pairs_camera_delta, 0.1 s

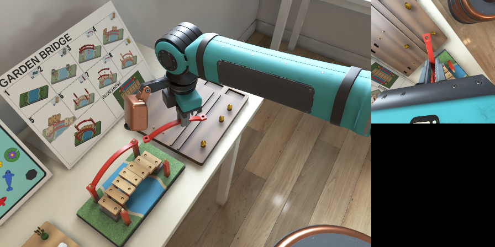R -6 -11 814, 1 62 78, 43 71 -57, 11. Camera 786, -1 -62 -79

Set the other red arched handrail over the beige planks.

position x=-29 y=+36 z=-34 rotation rx=-0.7 ry=-7.8 rz=-10.0 grip=-11
